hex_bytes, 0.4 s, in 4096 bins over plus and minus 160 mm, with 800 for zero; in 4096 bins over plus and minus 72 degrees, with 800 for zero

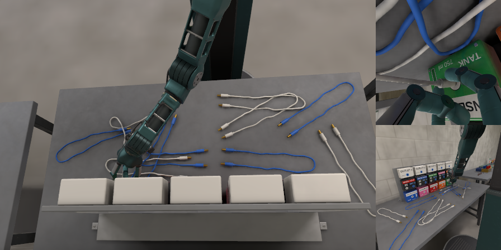R -357 989 137, -42 67 -61, 27 -55 -79, 30, tips 0 29 106, 17 10 153, -18 10 152. Base. Camera 1799, -11 94 32, 99 11 0

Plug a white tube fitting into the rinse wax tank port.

7FB806801800800800F4580080080075A7A47768A07A2798800800800
